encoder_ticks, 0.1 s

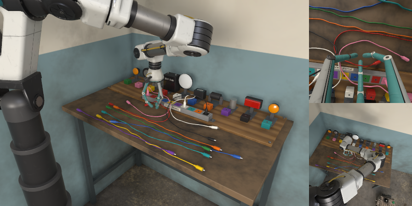R joints 47 62 -75 106 64 -73 6, 484 -359 37, 0 1 -100, 77 63 1, 18, tips 0 -17 199, 13 7 198, -12 7 198. Torso joints 497. Base. Camera -589 -516 608, 88 13 -46, 14 -99 -1
2579,2753,1195,3253,2776,1223,2116,18,0,-17,199,13,7,198,-12,7,198,497,0,0,2048

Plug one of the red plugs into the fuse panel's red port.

2573,2771,1223,3263,2810,1243,2183,25,0,-19,200,17,9,199,-17,9,199,497,0,0,2048
